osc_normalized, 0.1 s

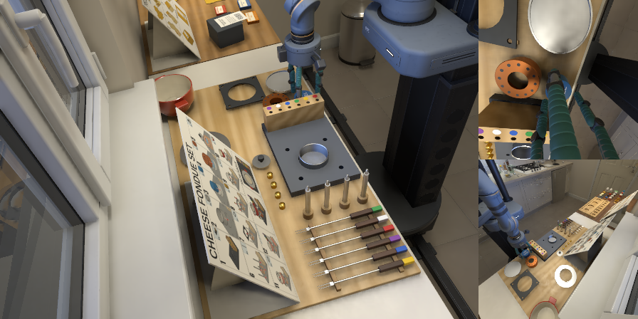R 357 -16 856, 0 0 -100, -57 -82 0, 74. Base. Camera 694 929 1662, -7 -68 -73, -96 24 -13

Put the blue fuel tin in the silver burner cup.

[0.000, 0.000, 0.000, 0.000, 0.000, 0.000, 0.47, 0.000, 0.000, 0.000]
